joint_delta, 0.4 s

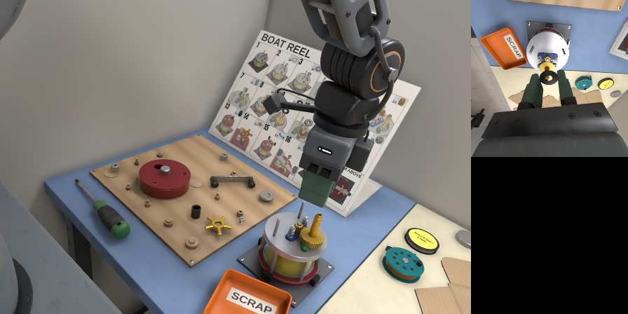R joints 16 31 106 1 43 61, 489 -124 158, 0 1 -100, 98 21 1, 28. Torso joints 519. Base. Camera 58 -277 455, 70 49 -52, 64 -75 15

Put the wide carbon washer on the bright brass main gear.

R529508492495503504496 B500500500
